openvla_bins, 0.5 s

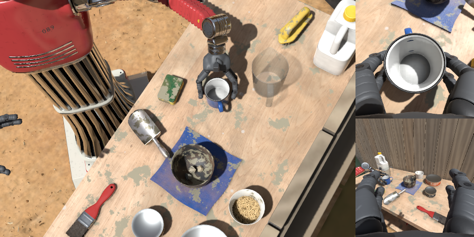R -464 71 1380, 99 9 -7, -11 93 -34, 126, tips 18 -74 147, 18 74 147, -18 74 147, -18 -74 147. L 137 -87 1730, 5 90 44, -99 -1 13, 95, tips 18 56 146, 18 -55 147, -18 -55 147, -18 56 146. Camera 1645, -11 -34 -94

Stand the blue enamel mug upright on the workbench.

128 128 128 128 128 128 255 128 128 128 128 128 128 128 128 128 128 128 128 126 100 111 134 128 127 243 128 139 128 128 117 128 128 117 128 128 138 128
